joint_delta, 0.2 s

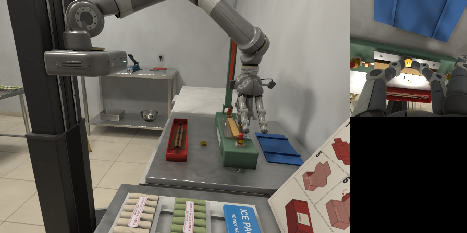R joints -34 61 -48 93 39 61 29, 649 5 101, 0 0 -100, 14 -99 0, 14, tips 0 -20 176, 30 122 159, 0 17 178, -30 123 159. Torso joints 943. Base. Camera 471 -794 366, -9 94 -32, 99 11 3

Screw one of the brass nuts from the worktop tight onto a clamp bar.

R464543436499554552729486t500502499i500504496m500498499r500503498 B500500500
